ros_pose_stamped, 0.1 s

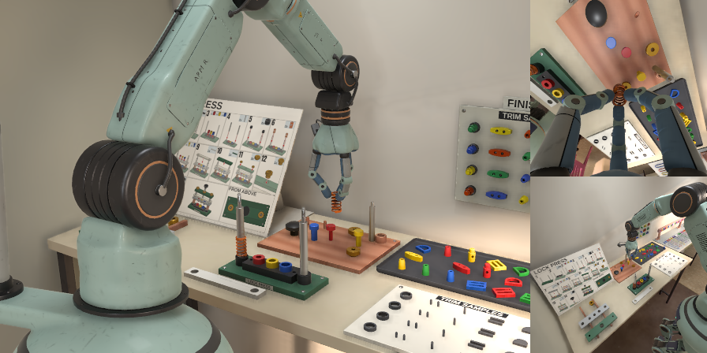R 505 -168 145, 1 0 -100, 20 -98 0, 17, tips 0 -16 146, 15 9 146, -14 8 146. Base. Camera -826 -505 610, 89 33 -30, 34 -94 -3
pose: {position: {x: 0.5054, y: -0.1685, z: 0.1449}, orientation: {x: 0.995, y: 0.103, z: 0.002, w: 0.001}}
gripper: {position: 0.0172}
thumb: {thumb_x: 0.0000, thumb_y: -0.0157, thumb_z: 0.1464}
index: {index_x: 0.0153, index_y: 0.0087, index_z: 0.1463}
middle: {middle_x: -0.0142, middle_y: 0.0085, middle_z: 0.1464}
base: {forward: 0.0000, left: 0.0000, turn_left: 0.000}

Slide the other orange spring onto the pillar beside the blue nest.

pose: {position: {x: 0.4670, y: -0.1648, z: 0.1749}, orientation: {x: 0.995, y: 0.103, z: 0.000, w: 0.000}}
gripper: {position: 0.0022}
thumb: {thumb_x: 0.0000, thumb_y: -0.0075, thumb_z: 0.1431}
index: {index_x: 0.0040, index_y: 0.0030, index_z: 0.1409}
middle: {middle_x: -0.0028, middle_y: 0.0020, middle_z: 0.1410}
